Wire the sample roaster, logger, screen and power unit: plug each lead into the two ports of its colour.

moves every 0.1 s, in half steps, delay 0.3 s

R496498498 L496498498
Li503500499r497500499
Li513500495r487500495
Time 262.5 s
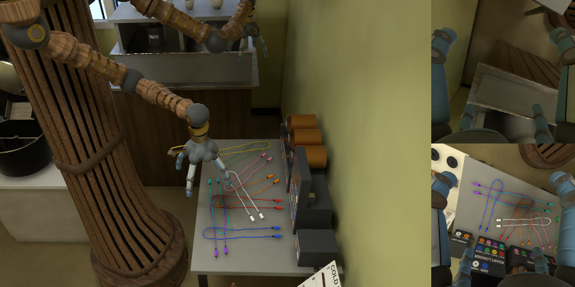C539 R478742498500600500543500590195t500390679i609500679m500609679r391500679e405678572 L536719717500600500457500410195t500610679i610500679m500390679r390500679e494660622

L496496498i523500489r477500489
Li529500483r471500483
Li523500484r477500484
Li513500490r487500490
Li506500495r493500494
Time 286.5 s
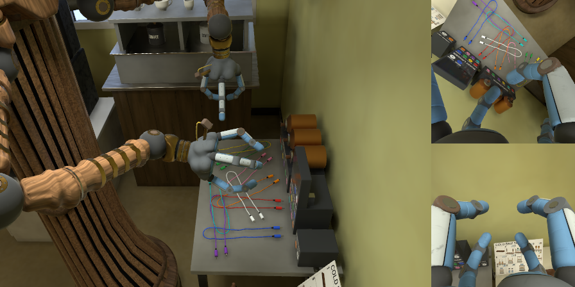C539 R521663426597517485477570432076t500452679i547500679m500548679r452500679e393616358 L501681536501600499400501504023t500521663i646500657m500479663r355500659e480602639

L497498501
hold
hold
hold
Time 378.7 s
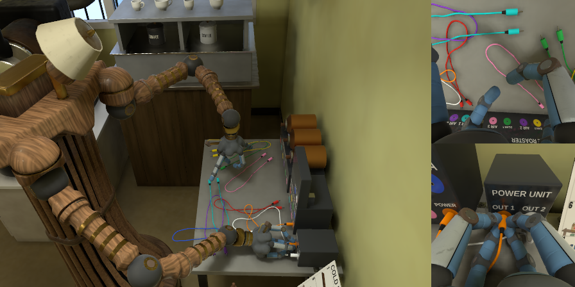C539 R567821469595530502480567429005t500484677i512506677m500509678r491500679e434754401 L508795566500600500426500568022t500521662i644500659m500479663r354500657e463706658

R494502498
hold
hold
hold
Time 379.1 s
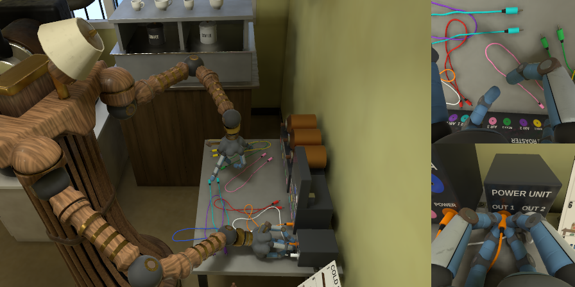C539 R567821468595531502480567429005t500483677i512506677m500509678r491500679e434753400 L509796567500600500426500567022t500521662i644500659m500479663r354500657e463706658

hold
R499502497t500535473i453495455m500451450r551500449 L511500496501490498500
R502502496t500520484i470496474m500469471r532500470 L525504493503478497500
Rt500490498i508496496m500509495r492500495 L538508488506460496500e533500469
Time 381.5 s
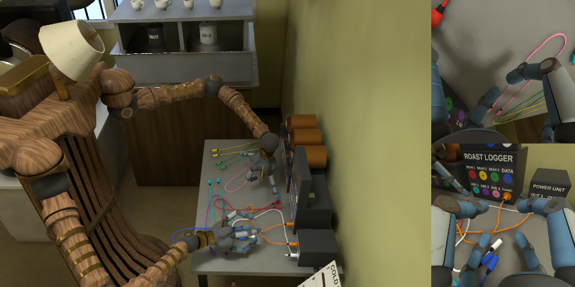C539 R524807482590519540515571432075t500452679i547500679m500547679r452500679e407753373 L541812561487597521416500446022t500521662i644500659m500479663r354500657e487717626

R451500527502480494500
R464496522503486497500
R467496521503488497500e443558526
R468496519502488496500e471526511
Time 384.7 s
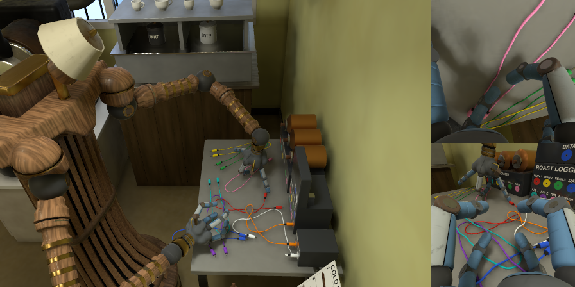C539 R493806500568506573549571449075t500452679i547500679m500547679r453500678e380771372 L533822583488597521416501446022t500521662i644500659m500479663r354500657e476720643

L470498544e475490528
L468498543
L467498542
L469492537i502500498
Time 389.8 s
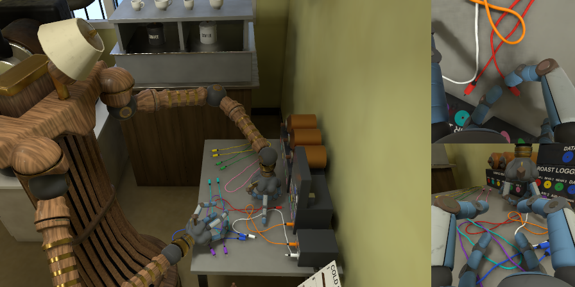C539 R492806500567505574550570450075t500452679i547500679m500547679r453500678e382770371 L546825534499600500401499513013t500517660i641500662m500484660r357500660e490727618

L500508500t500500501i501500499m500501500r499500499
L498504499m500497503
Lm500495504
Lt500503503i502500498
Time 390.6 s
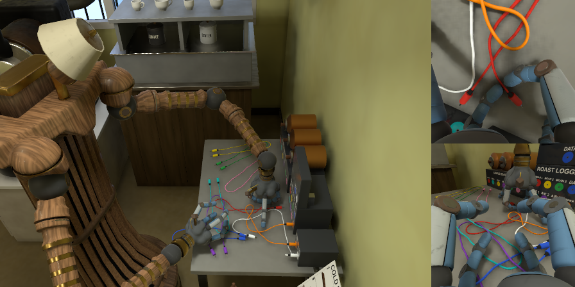C539 R492806500567505574550570450075t500452679i547500679m500547679r453500678e382770371 L546830534500600500401500513011t500516662i646500658m500485661r354500658e489730617

Lt500496501m500504501
Lt500496501m500504501
Lt500496501m500504501
Lt500496501m500504501
Lt500496500m500505500
Lt500495500m500506501
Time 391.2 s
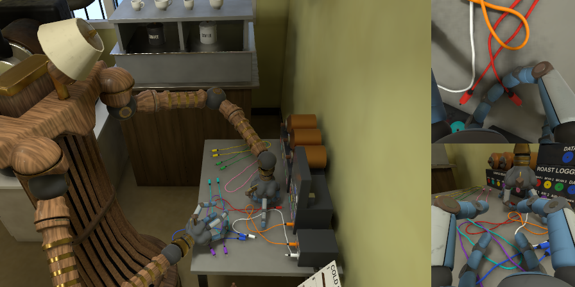C539 R492806500567505574550570450075t500452679i547500679m500547679r453500678e382770371 L546830534500600500401500513003t500511662i646500657m500488662r354500658e489730617

Lt500495497i499500501m500507495r501500501
Lt500485487i495500505m500522480r504500504
Lt500477477i492500506m500533464r507500506
Lt500476475i492500506m500535460r509500507
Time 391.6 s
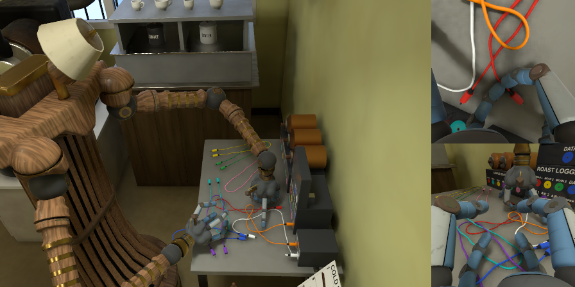C539 R492806500567505574550570450075t500452679i547500679m500547679r453500678e382770371 L546830534500600500401500513000t500509664i646500657m500491664r354500658e489730617

L497498501t500477477i492500506m500534462r510500507
L497488503i492500506r508500506
L494476504i492500506r507500505
L492454509i492500505e497474516
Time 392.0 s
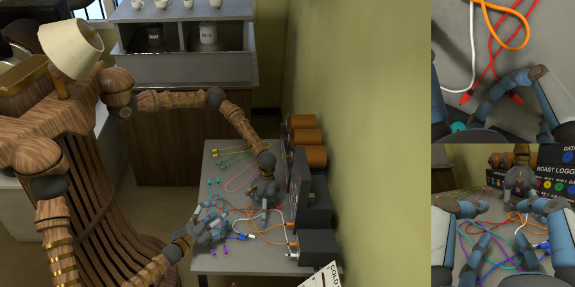C539 R492806500567505574550570450075t500452679i547500679m500547679r453500678e382770371 L546830534500600500401500513000t500506661i640500662m500493661r361500663e489730617

L489434521500502500500i492500505e496460524
L478438541500506500500i492500505r498500498e486464542
R497498501 L468458560499508502500i492500505e475474557
L462480573499508502500i491500505
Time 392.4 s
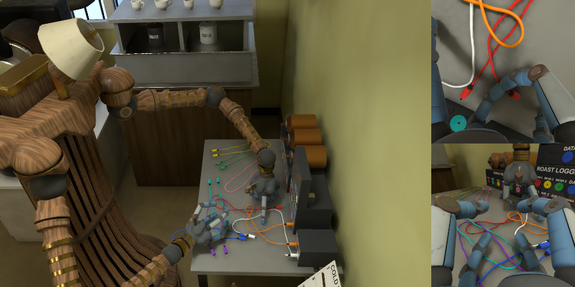C539 R492806500567505574550570450075t500452679i547500679m500547679r453500678e382770371 L545825536500600501401500513000t500506661i632500668m500493661r373500672e489727619

L460494578499510502500
L457502579499512502500i495500502
L458502578500512500500i497500501e456494562
L458500578502512501500i497500501e455488559
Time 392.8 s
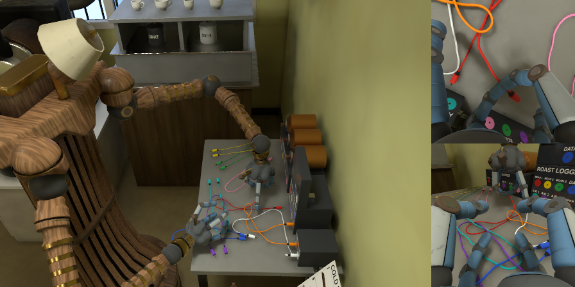C539 R492806500567505574550570450075t500452679i547500679m500547679r453500678e382770371 L539816548500600500402500518000t500506661i622500674m500493661r377500675e483720632

L458500578502510501500e455486554
L458500578502510501500
L458504578499510502500
L462514573499508502500
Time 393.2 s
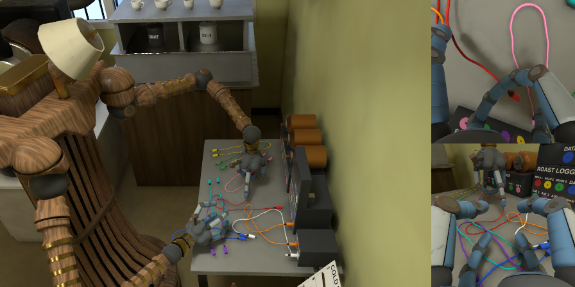C539 R492806500567505574550570450075t500452679i547500679m500547679r453500678e382770371 L530816565500600500404500527000t500506661i616500677m500493661r377500675e472719648

L466524564502506501500
L475524544502506501500
L483516523
L492508509
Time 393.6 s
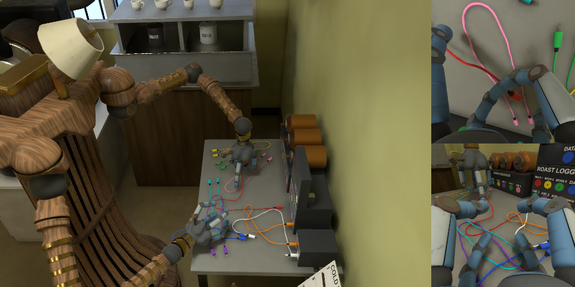C539 R492806500567505574550570450075t500452679i547500679m500547679r453500678e382770371 L522818582500600500406500534000t500506661i616500677m500493661r377500675e459717660

hold
hold
hold
Lm500534463r494500497
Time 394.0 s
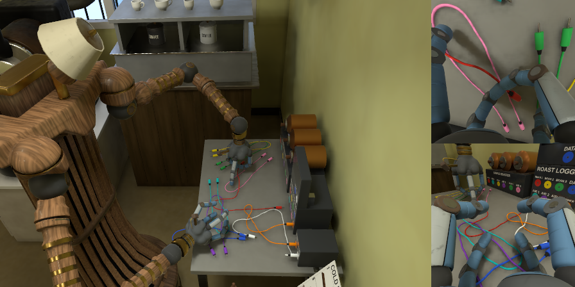C539 R492806500567505574550570450075t500452679i547500679m500547679r453500678e382770371 L518822589500600500407500537000t500506661i616500677m500493661r377500675e454719664

Lt500488486i508500496m500522476
Lt500509497i520500489m500497494r489500492
Lt500521501i519500489m500478501r485500489
Lt500524503i520500487m500473504
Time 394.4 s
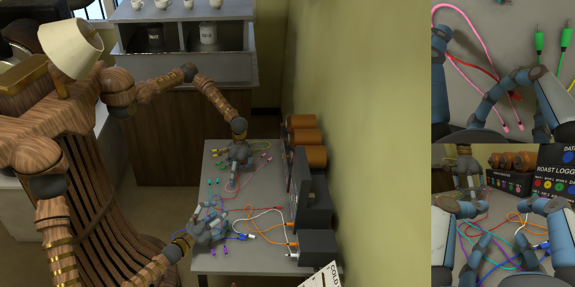C539 R492806500567505574550570450075t500452679i547500679m500547679r453500678e382770371 L518822589500600500407499536000t500506661i616500677m500493661r376500674e454719664

Lt500522504i514500489m500475505r488500490
Lt500509501i510500492m500489502r492500493
Lt500501501m500498501
L498494499t500498500i504500496
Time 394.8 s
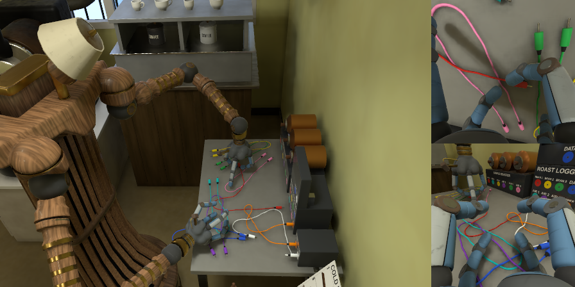C539 R492806500567505574550570450075t500452679i547500679m500547679r453500678e382770371 L518822589500600500407499536027t500524661i636500666m500478661r362500664e454719664

L498478499i502500498e505484498
L498458499e501472503
L496450498i503500497e502472501
L498454499e503478499
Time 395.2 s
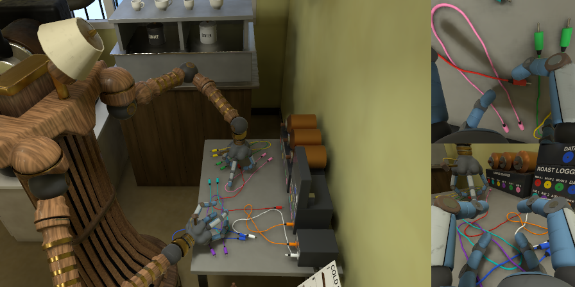C539 R492806500567505574550570450075t500452679i547500679m500547679r453500678e382770371 L518822589500600500407499536045t500532663i645500659m500467663r354500657e454719664

L498474499e503488499
L498490499
hold
hold
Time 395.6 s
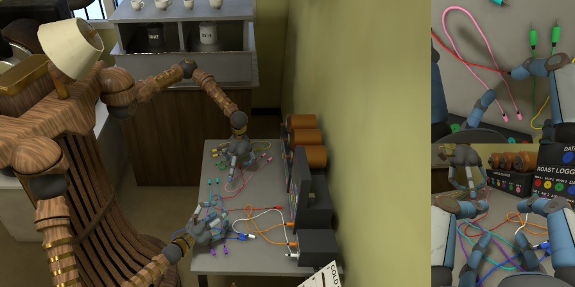C539 R492806500567505574550570450075t500452679i547500679m500547679r453500678e382770371 L518813589500600500407500536044t500532663i643500660m500468663r354500657e454713665

hold
hold
L502496486500502500500t500496500i503500498m500506500
R498500499499500502500 L509494469500504500500t500491500m500511500
L522490444500510500500t500494500m500505500
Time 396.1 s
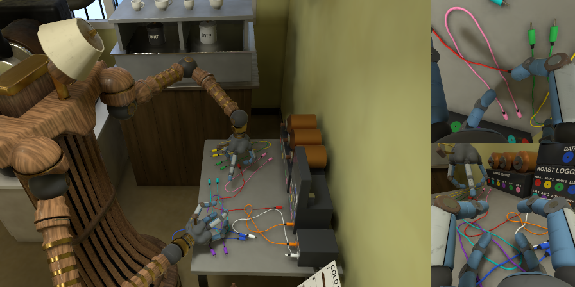C539 R492806500567505574550570450075t500452679i547500679m500547679r453500678e382770371 L518812589500600500407499536044t500532663i643500660m500468663r354500657e454712665

L530488419500516500500t500495500m500506499
L536486407501520498500t500499500m500502499e572498433
L536484402501524498500t500497498i497500503m500507496r503500503e574496425
L536484402500528500500t500499500i501500500m500501500r501500500e567502425
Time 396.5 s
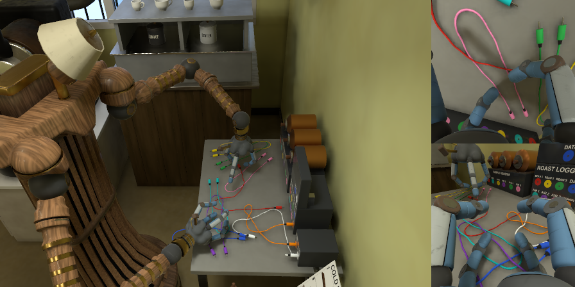C539 R492806500567506574550571449075t500452679i547500679m500547679r453500678e381770372 L521811582499600500408499540030t500525663i645500658m500476663r354500657e459713661

Re501502503 L538484403498530499500t500497498i498500502m500505497r503500502e565504421
L538484403499528497500t500499501i501500499m500499502r499500499e559502419
L536486402499526497500t500499499m500502499r497500497e557502413
L538488401499526497500t500496498i499500501m500507497r498500498e555500408
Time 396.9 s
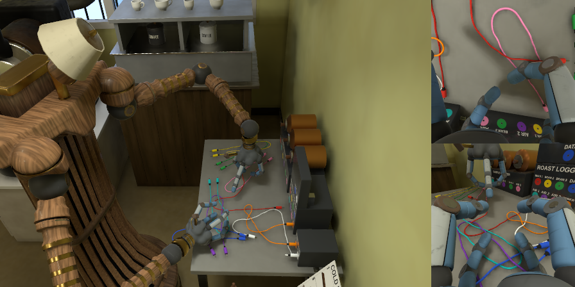C539 R493806500567506574550571450075t500452679i547500679m500547679r453500678e381770372 L530808562499600501417499556023t500523662i645500658m500480661r355500658e474713646

Re507500499 L538494403500524500500t500500501i503500497m500498501r495500496
L532508411500516500500r495500496
L526528429499510497500r495500496
L514538458i504500496r497500497
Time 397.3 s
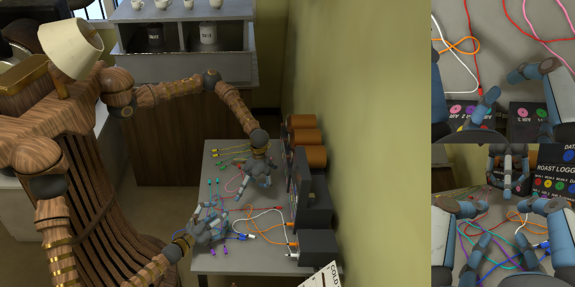C539 R492806500567506574550571449075t500452679i547500679m500547679r453500678e380772372 L539806540500600500431500572019t500521661i643500660m500482661r359500662e487712628

L504532486
L498518499r498500498
Lr496500496
hold
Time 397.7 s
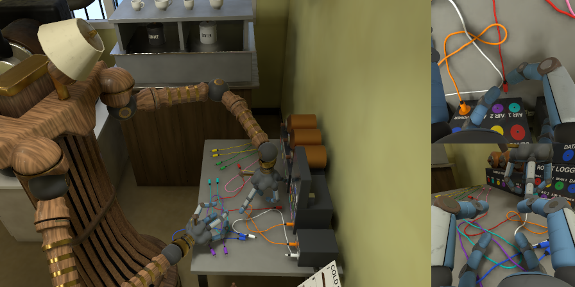C539 R492806500567506574550571450075t500452679i547500679m500547679r453500678e380771372 L545811525499600501438499578023t500521663i643500660m500479662r356500659e493716612

hold
L495506502t500497500i503500498m500502500r497500497
L490516502500498500500t500499500m500501500
L484534502500492500500t500496498i500500499m500506497r499500499
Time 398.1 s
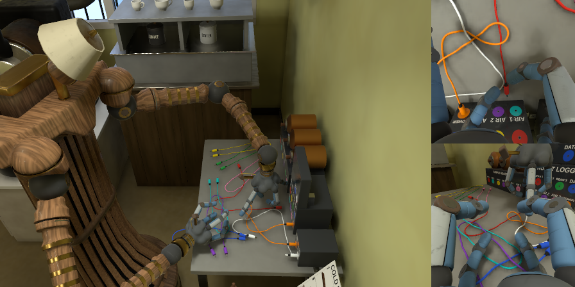C539 R492806500567506574550571450075t500452679i547500679m500547679r453500678e380771372 L545813524500600500437500578023t500521663i643500660m500479662r357500660e493718612

L480546502500488500500t500498500i501500499m500503500r497500497
L482548501500490500500t500497498i499500501m500504497r498500498e498526495
L488542502500494500500t500499501i502500499m500500502r496500496
L493532501t500498499i499500501m500502499r496500496
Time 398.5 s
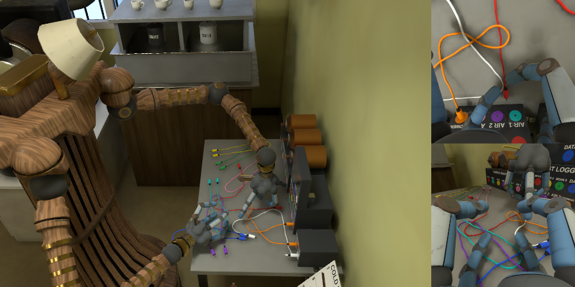C539 R492806500567506574550571450075t500452679i547500679m500547679r453500678e380771372 L543817525500600500435500576019t500519662i645500658m500481662r358500661e493721613

R497498501 L496524500t500495497i494500505m500507496r499500499
L498518499t500501501i500500499m500499501r497500497
L500514500t500502502i502500498r497500497
L499508502r497500497
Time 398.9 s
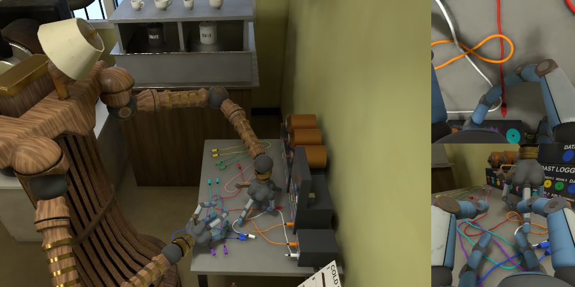C539 R492806500567506574550571450075t500452679i547500679m500547679r453500678e381771372 L541827525499600500431499573014t500517662i646500658m500483662r359500662e492726612

L497504501r495500496
hold
Lt500501501m500499502r494500495
Lr495500495
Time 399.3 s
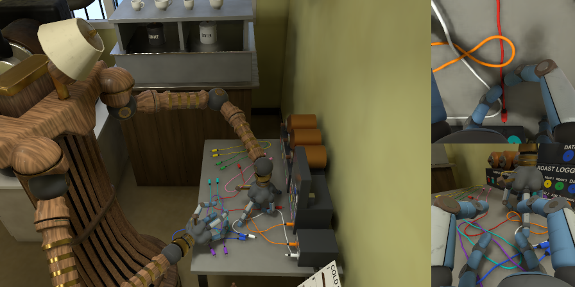C539 R492806500567506574550571450075t500452679i547500679m500547679r453500678e380771372 L541830525500600500431500573013t500516662i645500658m500484662r361500664e492728612

Lm500498502r497500497
Lt500499501m500501501
Lt500496501m500504501
hold
Lt500496500m500504500
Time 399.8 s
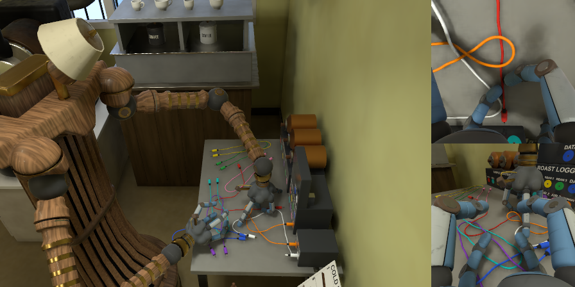C539 R492806500567506574550571450075t500452679i547500679m500547679r453500678e381771372 L541830525500600500431500573013t500517662i646500657m500484662r357500660e492728612

Lt500495500m500505500
hold
Lt500496501m500504501
Lt500496501m500504501
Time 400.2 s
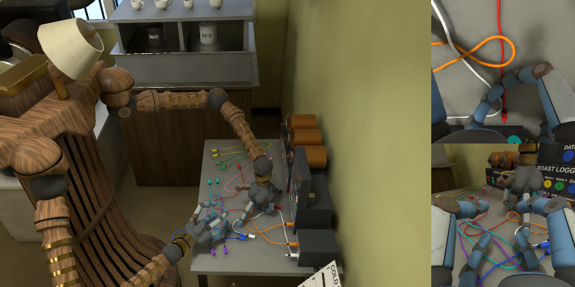C539 R492806500567506574550571450075t500452679i547500679m500547679r453500678e381771372 L541830525500600500431500573004t500512662i646500657m500488662r357500660e492728612

Lt500496500m500505501
Lt500499499m500501499
Lt500490491i497500503m500516487r499500499
Lt500480482i493500506m500529472r503500502
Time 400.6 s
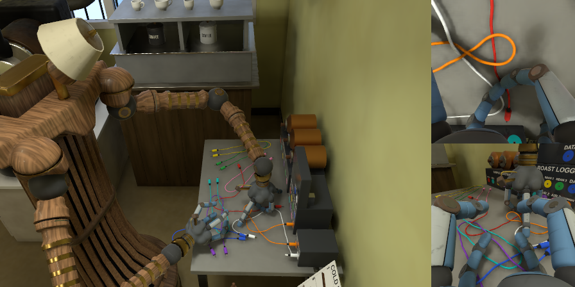C539 R492806500567506574550571450075t500452679i547500679m500547679r453500678e381771372 L541830525500600500431500573000t500507664i646500657m500491664r357500660e492728612

L497502503t500474474i492500506m500536459r506500505
L496496505i492500506r507500506
L494484508i492500506r506500505
L491468520500498500500i492500505r506500504e497480518
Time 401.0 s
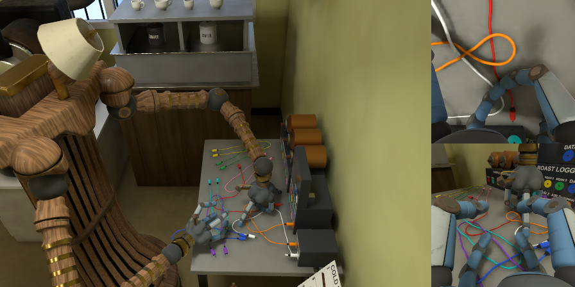C539 R492806500567506574550571450075t500452679i547500679m500547679r453500678e381771372 L541830525500600500431500573000t500506663i642500661m500492663r361500663e492728612

L488458534500496500500i492500505r505500503e493470532
L481466553500490500500i492500505r502500502
L476484566500482500500i492500505
L477496573499478502500i492500505
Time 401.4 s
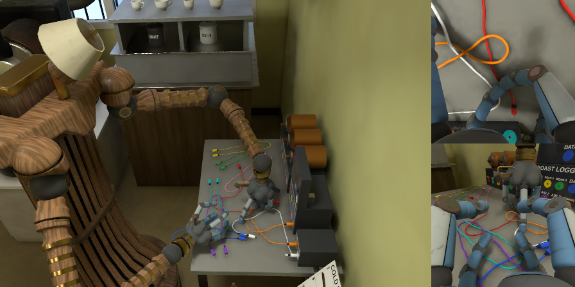C539 R492806500567506574550571450075t500452679i547500679m500547679r453500678e381771372 L540826528500600500431500572000t500506663i632500668m500492663r370500670e491726614

L475502572499476502500i491500504r501500500e468500558
L477502568500478500500i492500504r503500502e471494551
L479498559500482500500r505500503
L484494541500490500500r505500503
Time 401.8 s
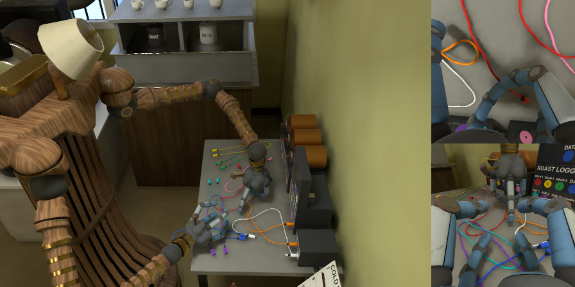C539 R492806500567506574550571450075t500452679i547500679m500547679r453500678e380771372 L536823542500600500422500562000t500506663i623500674m500492663r371500671e486723627

L489494526502496501500r502500501
L495496511502498501500r501500500
Lr501500500
L498498499r502500501
